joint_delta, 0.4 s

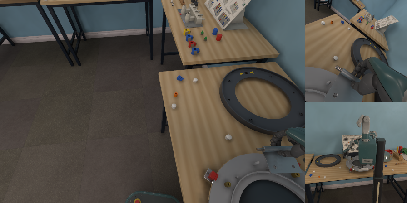R joints 80 113 -104 127 72 -35 11, 332 -398 931, -4 0 -100, 99 15 -4, 12, tips 15 36 124, 24 64 125, 6 64 125, -10 42 56, -22 42 52. Torso joints 731. Base. Camera 122 3 1441, 57 8 -82, 13 -99 0

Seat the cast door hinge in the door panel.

R567623435540303434789488t502520492i499493497m500491496r500500500l500500500 B500500500
